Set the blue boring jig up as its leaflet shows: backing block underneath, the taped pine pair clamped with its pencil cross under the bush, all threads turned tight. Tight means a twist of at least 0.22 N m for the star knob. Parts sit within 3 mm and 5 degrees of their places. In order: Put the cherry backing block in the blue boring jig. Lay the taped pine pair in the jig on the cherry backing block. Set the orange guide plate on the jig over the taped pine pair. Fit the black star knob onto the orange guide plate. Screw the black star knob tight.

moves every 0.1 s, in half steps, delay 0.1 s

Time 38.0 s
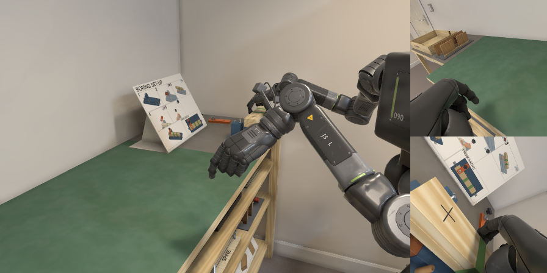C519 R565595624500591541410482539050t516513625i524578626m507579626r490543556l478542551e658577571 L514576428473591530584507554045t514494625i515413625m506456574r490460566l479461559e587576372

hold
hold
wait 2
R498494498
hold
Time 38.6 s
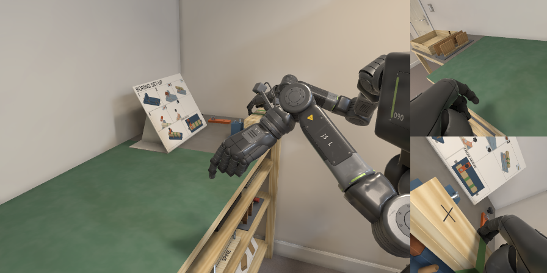C519 R565596624499591541410482540050t516513625i524578626m507579626r490543556l478542551e658577571 L514576428473591530584507554045t514494625i515413625m506456574r490460566l479461559e587576372

hold
hold
R502502494505500510500
R504506492509500519500
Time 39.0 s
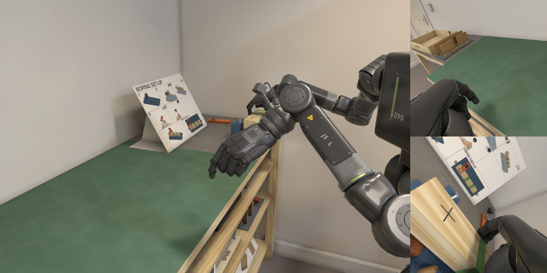C519 R565596624499591541410481540050t516513625i524578626m507579626r490543556l478542551e659578570 L514576428473591530584507554045t514494625i515413625m506456574r490460566l479461559e587576372

R506510492509500519500
R504510496507500516500e521522475
R502508496505500510500
R502506498
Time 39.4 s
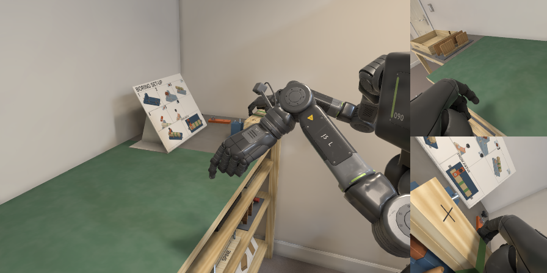C519 R565599624488588546413468538050t516513625i524578626m507579626r490543556l478542551e662583565 L514576428473591530584507554045t514494625i515413625m506456574r490460566l479461559e587576372

R504502498
R506500500500500498500
R502498500500500492500
R498500500497500486500
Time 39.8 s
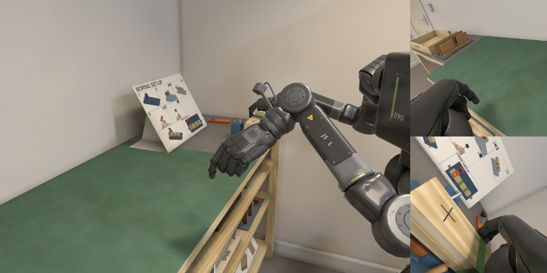C519 R566600624488588547413468538050t516513625i524578626m507579626r490543556l478542551e663583565 L514576428473591530584507554045t514494625i515413625m506456574r490460566l479461559e587576372

R494502498495500482500
R494502498497500484500
R496502498497500486500
R496504498497500490500
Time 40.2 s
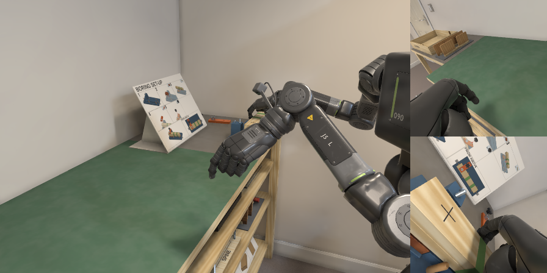C519 R565601624498590544410478539050t516513625i524578626m507579626r490543556l478542551e660579569 L514576428473591530584507554045t514494625i515413625m506456574r490460566l479461559e587576372

R496506498498500494500
R498508498
hold
hold
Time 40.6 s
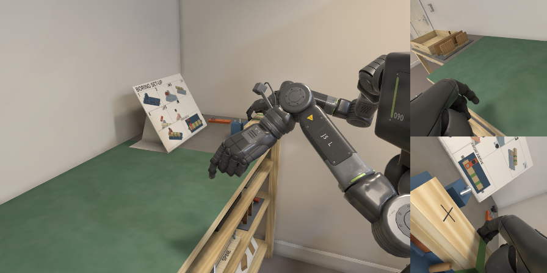C519 R565603624501590543410482539050t516513625i524578626m507579626r490543556l478542551e659579570 L514576428473591530584507554045t514494625i515413625m506456574r490460566l479461559e587576372

hold
R500502498t501522496i499490498m499489497
Rt500507499i500497499m500496499
R500500498t500499500i500501500m500501500
Rt500499500i500501500
Rt500498500i500502500m500502500
Rt500498500i500502500m500502500
Rt500495500i500505500m500505500r500499501l500499501
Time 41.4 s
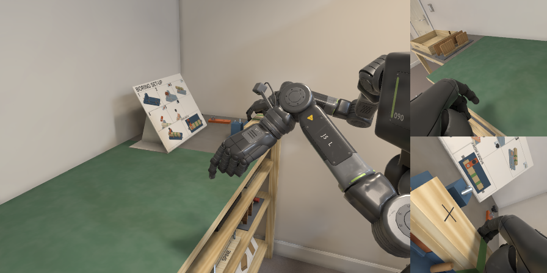C519 R565603624501590543410482539056t515510624i524581625m507582626r490543556l478542551e659579570 L514576428473591530584507554045t514494625i515413625m506456574r490460566l479461559e587576372

Rt500491500i500510500m500510500r500500503
Rt500493500i500508500m500507500r500499504l501498505
Rt500497500r500497505l501499503
Rr500498506l501499506
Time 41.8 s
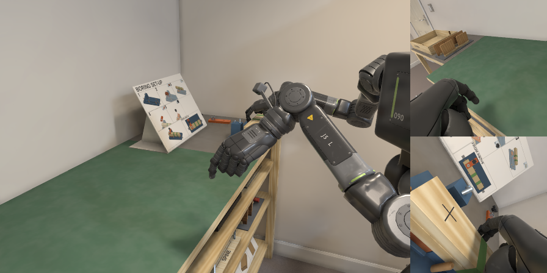C519 R565603624501590543410482539072t515503624i524590625m507590626r490541560l478540554e659579570 L514576428473591530584507554045t514494625i515413625m506456574r490460566l479461559e587576372

R500494496
R500486492r500501503l500499504
R499472486r500500502l500500502
R499456482500502500500
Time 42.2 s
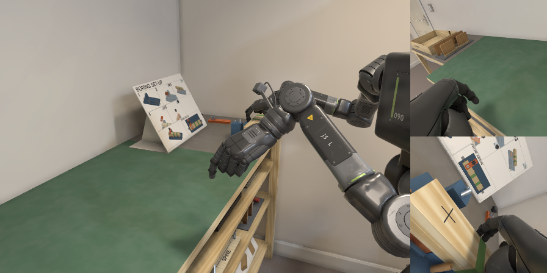C519 R565601623501590543410482539071t515503624i524590625m507590626r490541565l478539559e659579570 L514576428473591530584507554045t514494625i515413625m506456574r490460566l479461559e587576372

R497438484498508502500
R493424490496516502500
R485412509494528504500e454468533
R475410526492538506500e434454542
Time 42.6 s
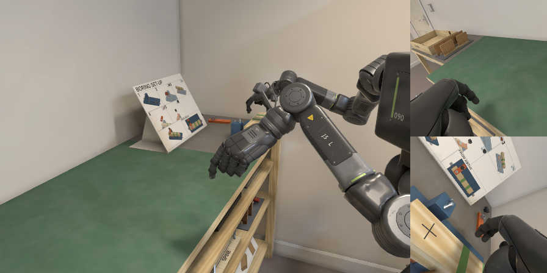C519 R563587622504591541415482549071t515503624i524590625m507590626r490540566l478539559e653575574 L514576428473591530584507554045t514494625i515413625m506456574r490460566l479461559e587576372

R460414542491548511500e417440545
R447424551489554511500
R443440551491550511500
R447454545493540510500
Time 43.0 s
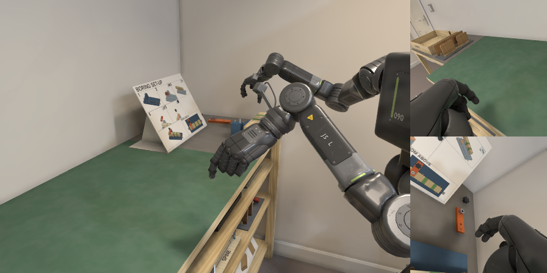C519 R554572631509595531439481577071t515503624i524590625m507590626r490540566l478539560e636561583 L514576428473591530584507554045t514494625i515413625m506456574r490460566l479461559e587576372

R460472530494526508500
R475482518496516506500
R490492507
hold
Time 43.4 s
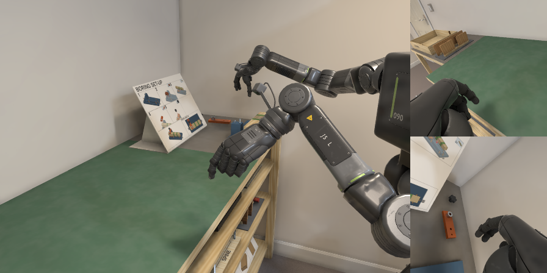C519 R548568636510596527451481585071t515503624i524590625m507590626r490540566l478539560e629551585 L514576428473591530584507554045t514494625i515413625m506456574r490460566l479461559e587576371

R500498498
hold
hold
R502496498 B500498501
B500490503
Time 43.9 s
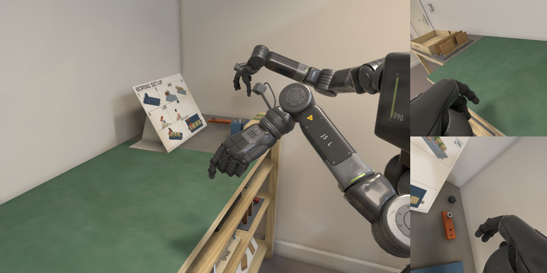C519 R548568636509596527450481585071t515503624i524590625m507590626r490540566l478539560e629551586 L514576428473591530584507554045t514494625i515413625m506456574r490460566l479461559e587576372

B500480507
B500469510
B501460513
B501454515
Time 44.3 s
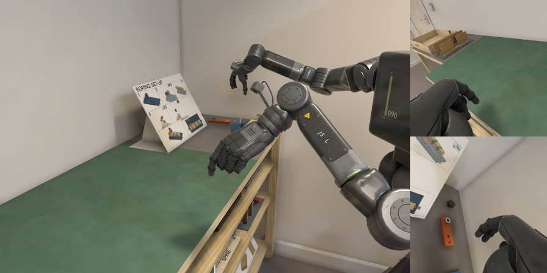C519 R541568645508596527448481583071t515503624i524590625m507590626r490540566l478539560e623551597 L513576435472591530582507557045t514494625i515413625m506456574r490460566l479461559e587576382

B501449517
B501446518
B501446518
B500448517
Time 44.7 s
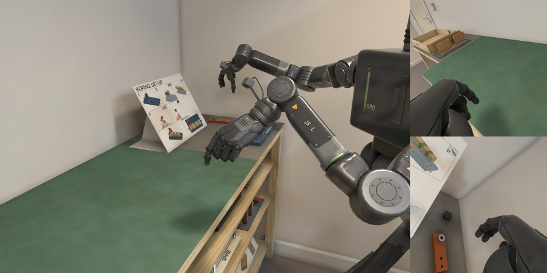C519 R527568662507596527444481580071t515503624i524590625m507590626r490540566l478539560e612551617 L511576451471591528579507561045t514494625i515413625m506456574r490460566l479461559e587576401

B500454516
B501460514
B501469511
B500478507
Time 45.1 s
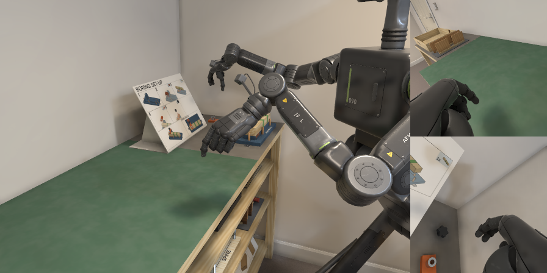C519 R516569674506596527440481578071t515503624i524590625m507590626r490540566l478539560e603551633 L508576463469591526576507564045t514494625i515413625m506456574r490460566l479461559e587576415

B500488504
hold
hold
hold
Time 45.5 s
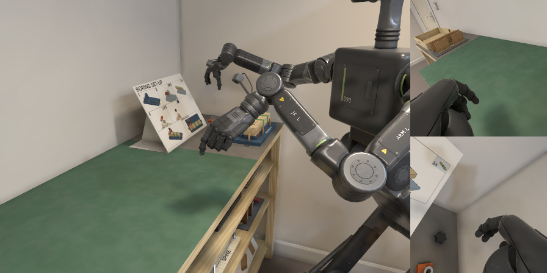C519 R514568676506596528440481578071t515503624i524590625m507590626r490540566l478539560e601551636 L508576464469591527576507565045t514494625i515413625m506456574r490460566l479461559e587576418

hold
hold
hold
hold
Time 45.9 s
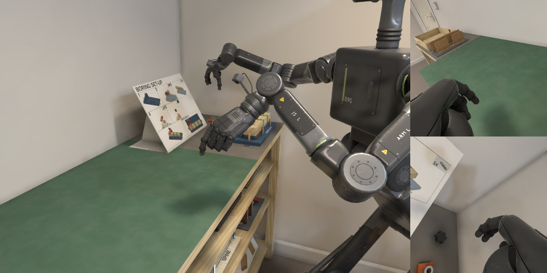C519 R514568676506596528440481578071t515503624i524590625m507590626r490540566l478539560e601551636 L508576465469591526576507565045t514494625i515413625m506456574r490460566l479461559e587576418

hold
hold
hold
R502502502498504500500t500503500i500496500m500497500
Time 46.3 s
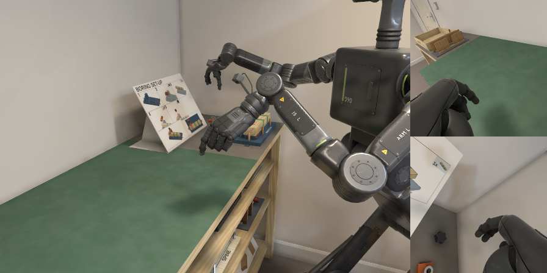C519 R514568676506596528440481578071t515503624i524590625m507590626r490540566l478539560e601551636 L508576465469591526576507565045t514494625i515413625m506456574r490460566l479461559e587576418

R504506504498512502500t500504500i499497500m500498499
R506514506496522504500t500515500i499492500m500493499r500500498l501500498
R508522508492532506500t500501500i500499500m500499500r500500501l501500500
R513532509488542509500t500499500r500500501
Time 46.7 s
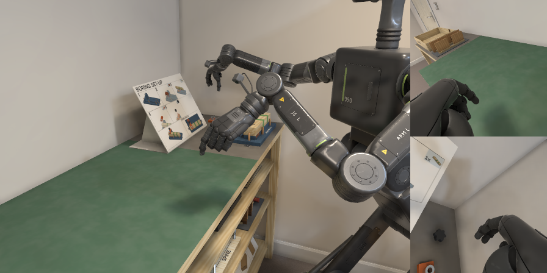C519 R515572677507597524452482586056t515513625i523584625m507585625r490540565l479539558e600550636 L508576465469591526576507565045t514494625i515413625m506456574r490460566l479461559e587576418

R515542509487550509500r500500501l500500501
R518550507487554509500
R520556503487556511500e482478499
R520566499487556511500
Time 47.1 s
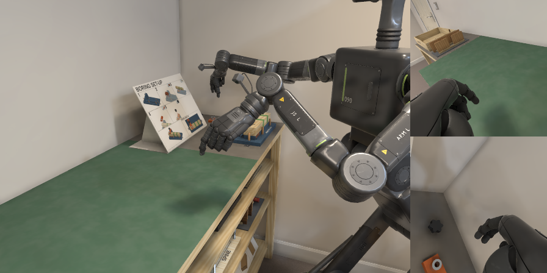C519 R518582678506599512487489599064t515508625i524586625m507587625r490540566l479539559e597546636 L508576465469591526576507565045t514494625i515413625m506456574r490460566l479461559e587576418

R518572501487556511500m500499500
R514572501489548511500
R508564498490538509500
R506548496494526506500
